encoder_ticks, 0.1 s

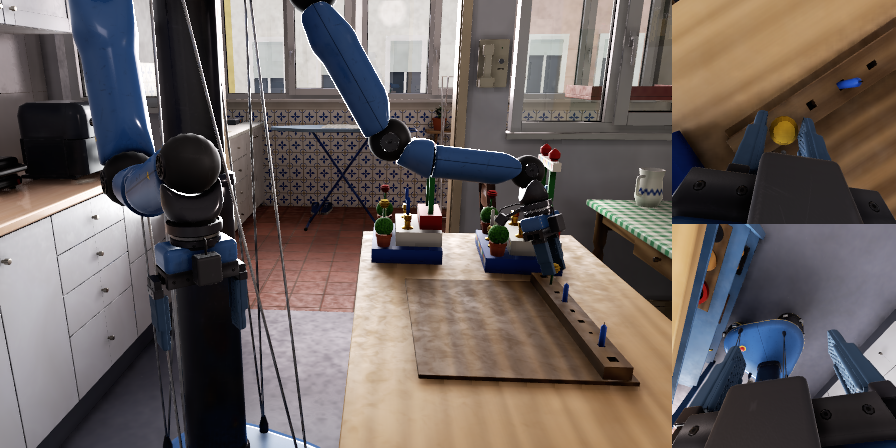R joints 0 8 101 0 -109 0, 480 -216 166, 0 0 -100, 0 -100 0, 94. L joints 52 22 62 16 -68 -47, 462 606 73, 37 6 -93, 14 -99 0, 37. Torso joints 830. Base. Camera 1123 -431 495, -80 54 -27, 56 83 0
2048,2140,3198,2048,806,2048,94,2635,2298,2752,2231,1272,1510,37,830,0,0,2048

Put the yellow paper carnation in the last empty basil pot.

2048,2140,3198,2048,806,2048,94,2635,2298,2753,2231,1272,1510,34,830,0,0,2048
